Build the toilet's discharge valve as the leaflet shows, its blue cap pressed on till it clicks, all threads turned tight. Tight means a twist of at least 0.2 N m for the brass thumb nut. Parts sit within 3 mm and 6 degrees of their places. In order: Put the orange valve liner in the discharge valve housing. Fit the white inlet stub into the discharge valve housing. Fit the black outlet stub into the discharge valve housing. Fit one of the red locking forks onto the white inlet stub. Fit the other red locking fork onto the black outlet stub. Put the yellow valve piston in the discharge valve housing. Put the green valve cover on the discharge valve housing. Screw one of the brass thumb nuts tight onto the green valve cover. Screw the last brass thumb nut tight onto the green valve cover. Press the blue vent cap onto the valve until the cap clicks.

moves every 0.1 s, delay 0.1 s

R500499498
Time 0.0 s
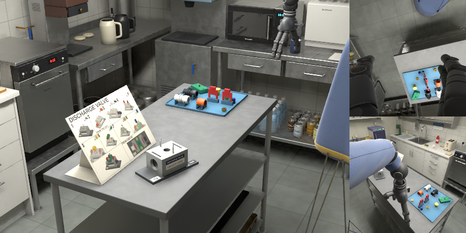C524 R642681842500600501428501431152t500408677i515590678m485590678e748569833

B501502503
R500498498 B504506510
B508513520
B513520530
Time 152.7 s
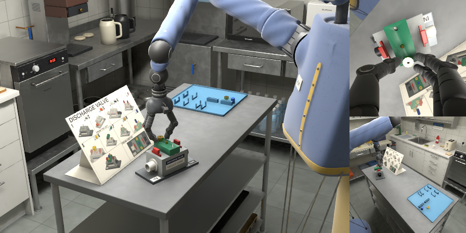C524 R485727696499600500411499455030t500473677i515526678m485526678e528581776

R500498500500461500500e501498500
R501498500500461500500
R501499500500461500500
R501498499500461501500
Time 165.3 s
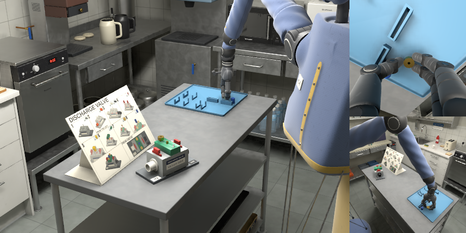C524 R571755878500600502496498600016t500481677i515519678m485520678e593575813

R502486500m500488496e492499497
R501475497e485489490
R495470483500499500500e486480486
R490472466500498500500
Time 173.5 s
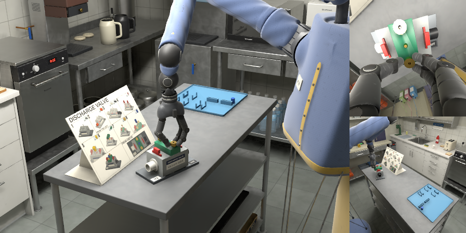C524 R497727681502600499592498540020t500479676i515521678m485522678e521577766

Rm500499500
R505498501501500501500
R511497504502500503500t500498500m500499500
R513497508501500503500
R509498514
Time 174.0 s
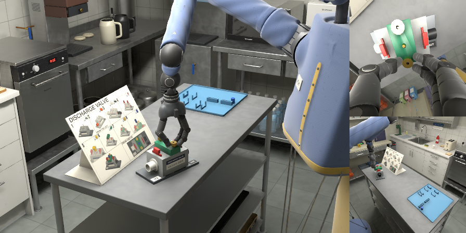C524 R499726682500600500592500540027t500472678i515522678m485522678e523576767

R507499518t500506498
R509499516t500510497
R512499511501500500500t500511497
R513499505t500510497
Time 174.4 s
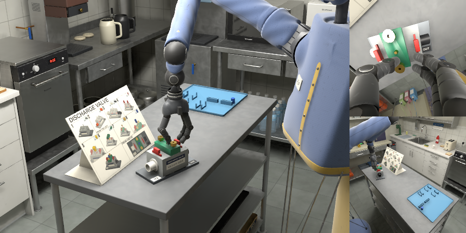C524 R501726689499600500592501540026t500473677i515522678m485522678e528577774

R512499498t500507498
R511499493t500500501m500501500
R508499488t500497501
R506499484t500495502i500501500e492503493
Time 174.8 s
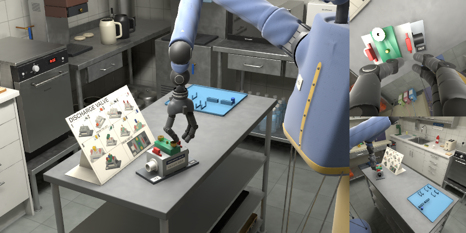C524 R506726688499600501592501540018t500482675i515522678m485522678e527576772

R502499481t500492502
R498499479t500490503
R493499479t500487504
R489500483t500484505
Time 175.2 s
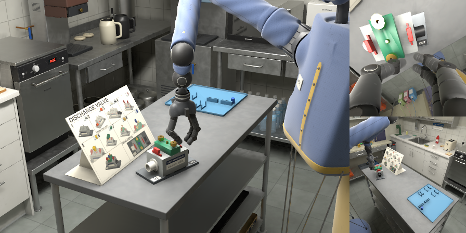C524 R507726681499600501592501540014t500486673i515522678m485522678e521575765

R487500490t500482506
R488500498t500483505
R492499505
R495498509t500504499
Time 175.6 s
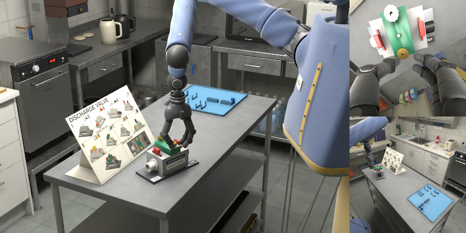C524 R501727678499600501592500540032t500468679i515523678m485522678e520575763

R497498513t500508498
R499498515t500508498
R502499517t500509497
R506499517t500511497e512509522
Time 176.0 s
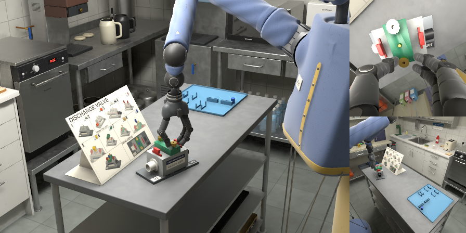C524 R500726684499600501592501540032t500468679i515523678m485522678e524576769

R510499514t500512496e511508520
R513499510t500512497e509504515
R513498503t500510497
R513499497t500505499
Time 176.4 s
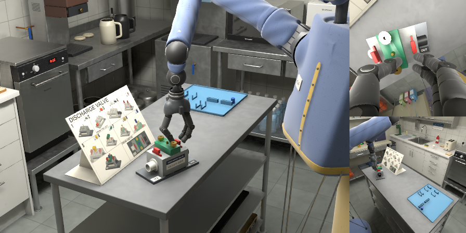C524 R503726690499600500592501540021t500479675i515523678m485522678e528577774

R510499491t500498501
R507499487t500495502
R505499484t500494502
R501500480t500491503
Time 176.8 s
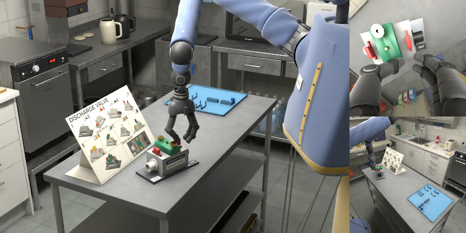C524 R507726687499600501592501540016t500484674i515523678m485523678e525576770

R496500479t500489503
R492499480t500486504
R488500485t500483505
R487500492t500481505
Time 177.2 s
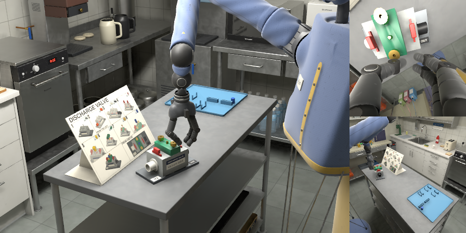C524 R506726679499600501592501540016t500484674i515523678m485523678e520574762

R489500500t500485504
R493499506t500495501e504507512
R496498511t500505499
R498498514t500508498
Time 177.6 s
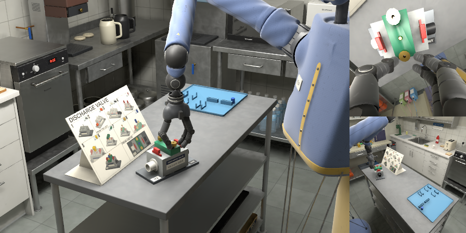C524 R501727680499600501592500540033t500467678i515523678m485523678e521576765

R500498515t500509498
R503499517t500510498
R507499516t500512497
R510499513t500513497
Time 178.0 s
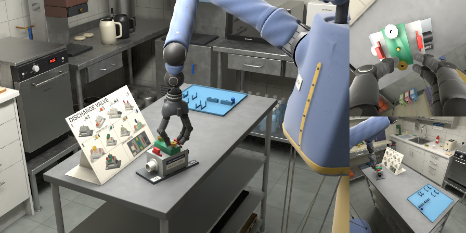C524 R500727687499600501592501540031t500469678i515523678m485523678e526577772

R513499507t500513497
R513498501
R512498495t500501500
R509499490t500495501
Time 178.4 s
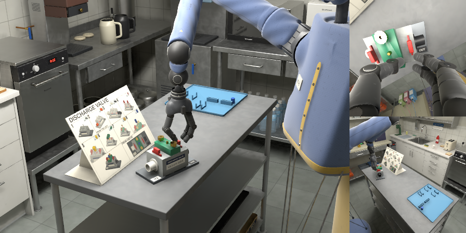C524 R505726690499600501592501540018t500482675i515523678m485523678e528576773

R506500485
R504499482t500494501e490503490
R500499479t500491503e489502488
R495500479t500488504
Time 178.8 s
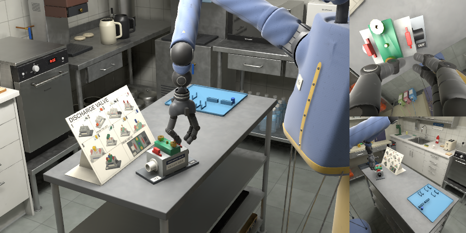C524 R507726684499600501592501540015t500485673i515523678m485523678e523576768

R490500482t500485505
R488500487t500483505
R487500495t500481505
R490500503t500487503
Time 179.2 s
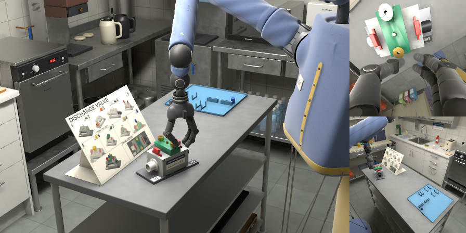C524 R503726678499600501592501540026t500474677i515523678m485523678e519575762

R494499508t500500501
R496498512t500507499
R498498509t500509498
R501498504t500508497
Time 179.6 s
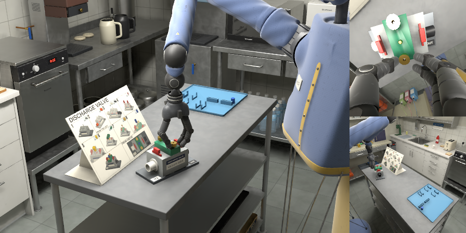C524 R500727682499600501592501540031t500469679i515523678m485523678e522575766

Rt500509497
Rt500510497
Rt500511497
R503498505t500512497
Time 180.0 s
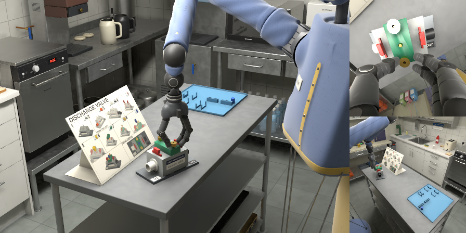C524 R499727682499600501592501540030t500470678i515523678m485523678e522575766

R504498512t500513497
R506499517t500514496
R510499516t500515496e512508521
R513499511t500515496
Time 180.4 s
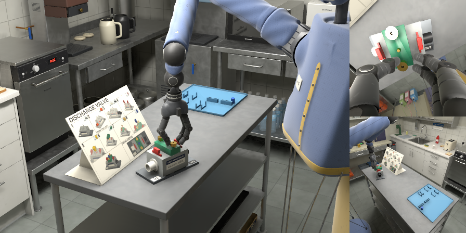C524 R500727688499600501592501540026t500474677i515523678m485523678e527577773

R513499504500499500500t500510497
R511499499t500499500
R510499495t500493502
R508499490t500491502
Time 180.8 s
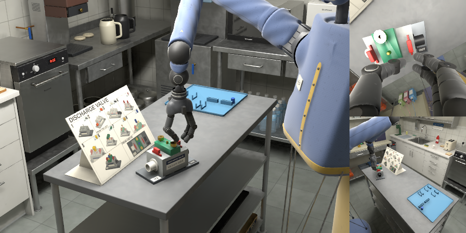C524 R505727689499600500591501540016t500484674i515523678m485523678e528577774

R507499486t500493502
R504499482
R500499479t500491503
R495499479t500488504
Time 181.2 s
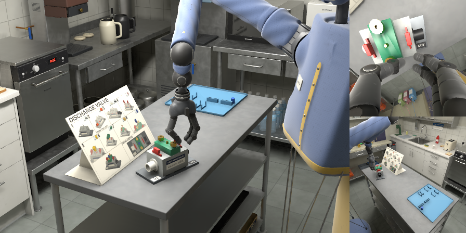C524 R507727684499600501592501540015t500485673i515523678m485523678e523576768

R490499481t500485505
R488500487t500483505
R488500494t500482505
R491500502t500489503
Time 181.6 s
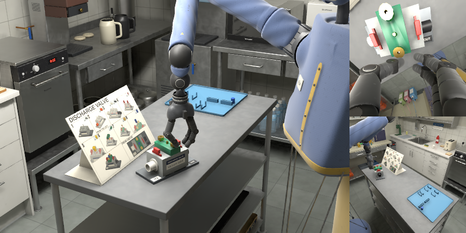C524 R503727678499600501591501541027t500473677i515523678m485523678e520575762

R494498507t500501500e504507511
R496498511t500507498
R498498513t500508498
R500499515t500508498
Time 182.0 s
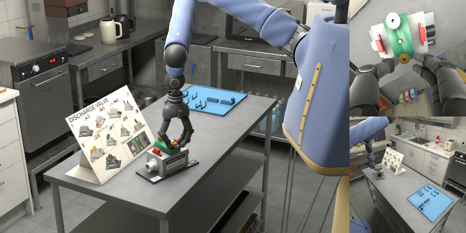C524 R500727681499600500591501540031t500469678i515523678m485523678e522576767

R504499517t500510498
R507499516t500511497
R510499513t500513497
R512499507t500512496
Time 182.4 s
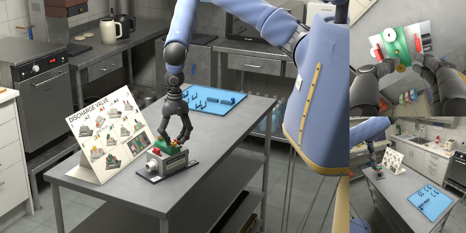C524 R501727689499600500592501540027t500473677i515523678m485523678e527577773

R513498501
R512498496t500499500
R510499491t500495502
R507499487
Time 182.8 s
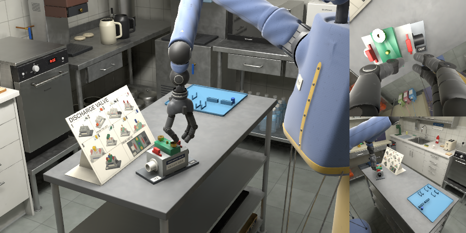C524 R506727689499600500591501540019t500481675i515523678m485523678e527576773

R504499483t500495502
R501499480t500492502e489503487
R497499479t500489503
R492499481t500486504
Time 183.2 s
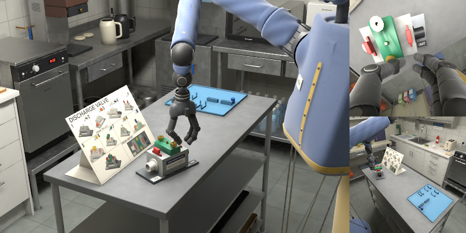C524 R507727683499600501592501540015t500485673i515523678m485523678e522576767

R489500485t500484505
R488500492t500482505
R489500499t500486504
R493499505t500497501
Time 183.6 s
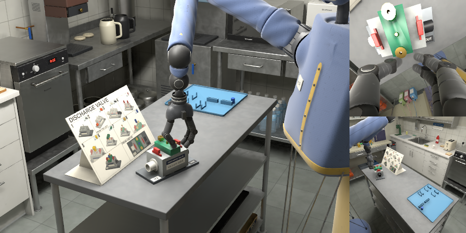C524 R502727678499600501591501541030t500470678i515523678m485523678e520575763

R495498510t500505499
R498498513t500508498
R499498515t500507498
R502499516t500509498
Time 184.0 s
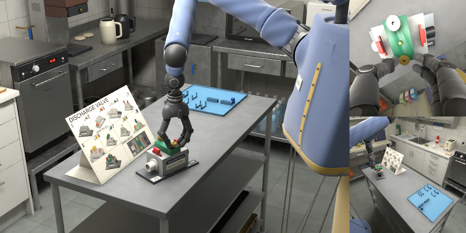C524 R500727682499600500591501540032t500468678i515523678m485523678e523576767

R506499517t500511497
R510499515t500513497e511507518
R512499510t500513496e508507515
R512498503t500510497
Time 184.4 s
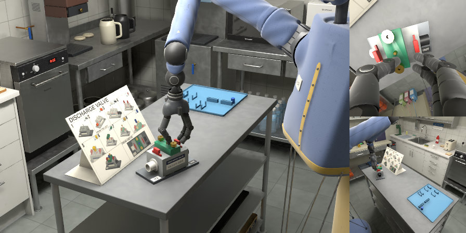C524 R502727689499600500592501540024t500476677i515523678m485523678e528577774

R512498497t500503499
R510499492t500496501
R508499488t500494502
R506499485
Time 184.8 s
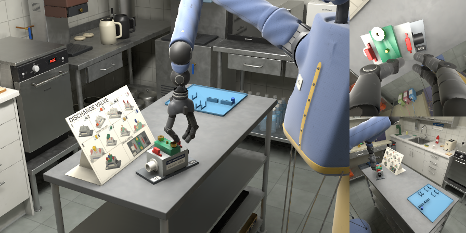C524 R506727688499600501591501540018t500482675i515523678m485523678e526576772

R503499481t500493502
R498499480t500491503
R493499480t500488504
R490500483t500485505
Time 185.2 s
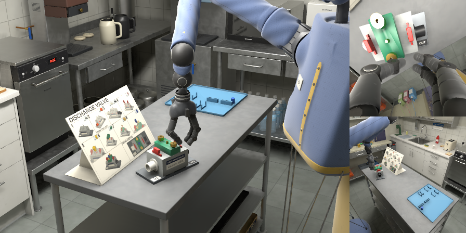C524 R507726682499600501592501540015t500485673i515523678m485523678e521575765

R488500489t500483505
R488500498t500485504e499506503
R492499504
R495498508t500504499
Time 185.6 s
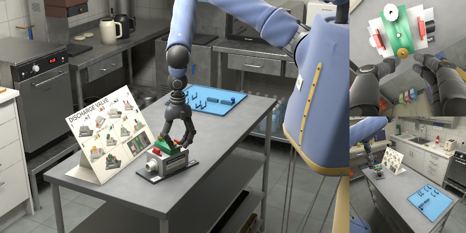C524 R502727678499600501591500541031t500469678i515523678m485523678e520576763

R497498511t500507498
R498498509t500508498
Rt500508498
R502499501t500510498
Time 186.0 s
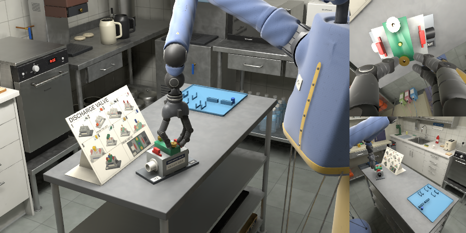C524 R500727682499600500591501541031t500469678i515523678m485523678e522576766

Rt500510497
Rt500511497
R504499506t500511497
R505499513t500512497
